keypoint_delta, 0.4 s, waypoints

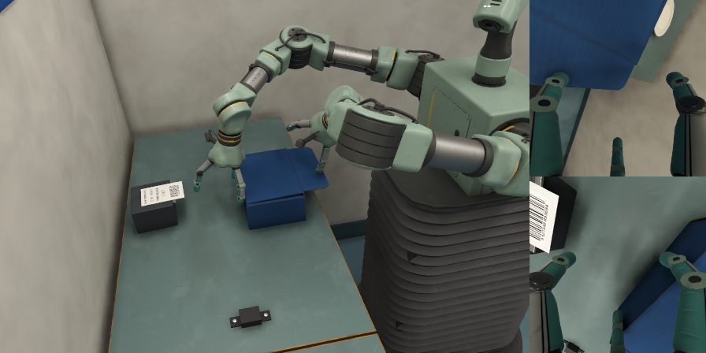R -161 722 926, -20 98 -4, 96 21 17, 129, tips 0 -73 147, 63 36 147, -63 36 147. L 99 641 1004, -22 76 61, -85 -45 26, 142, tips 0 82 147, 71 -42 146, -71 -42 147. Base. Camera 796, -4 60 80, 100 7 0

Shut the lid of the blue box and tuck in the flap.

R501500500494498500502501501t500500500i501500500m499500500 L497521500500501499500501499t500500500i500500501m500500500 B501500500
